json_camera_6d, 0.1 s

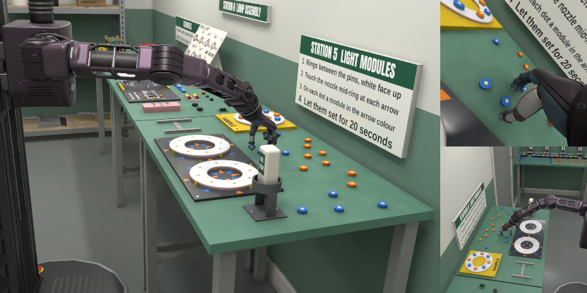R 129 -5 1488, -4 94 34, 87 -14 47, 53, tips 12 6 105, 20 72 105, 5 72 105, -8 34 56, -18 33 50. Base. Camera 1303, 4 -94 -34
{"arm": {"position": [0.129, -0.005, 1.488], "rotation": [-0.489, -0.316, 0.813, 0.872, -0.136, 0.471], "gripper": 0.053, "thumb": [0.012, 0.006, 0.105], "index": [0.020, 0.072, 0.105], "middle": [0.005, 0.072, 0.105], "ring": [-0.008, 0.034, 0.056], "little": [-0.018, 0.033, 0.050]}, "base": [0.000, 0.000, 0.000]}

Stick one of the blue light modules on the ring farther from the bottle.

{"arm": {"position": [0.128, 0.005, 1.491], "rotation": [-0.489, -0.316, 0.813, 0.871, -0.136, 0.471], "gripper": 0.032, "thumb": [0.012, 0.017, 0.105], "index": [0.020, 0.060, 0.105], "middle": [0.005, 0.060, 0.105], "ring": [-0.009, 0.034, 0.055], "little": [-0.018, 0.033, 0.050]}, "base": [0.000, 0.000, 0.000]}
